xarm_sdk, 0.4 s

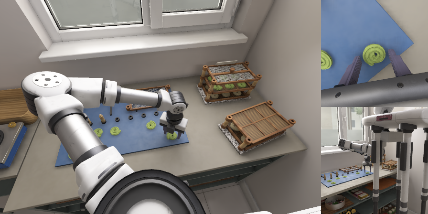R 568 -127 795, 0 0 -100, -55 -84 0, 57. Base. Head -10 50. Camera 245 -13 1402, 63 -11 -77, -18 -98 0
arm.set_servo_cartesian([568.2, -127.5, 795.4, 179.8, 0.2, -33.3])
arm.set_gripper_position(442)
base.move(0.0, 0.0, 0.0)
head.move(-10.1, 50.3)

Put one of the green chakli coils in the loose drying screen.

arm.set_servo_cartesian([568.4, -127.2, 783.5, 179.8, 0.2, -33.3])
base.move(-0.1, 0.0, 0.0)
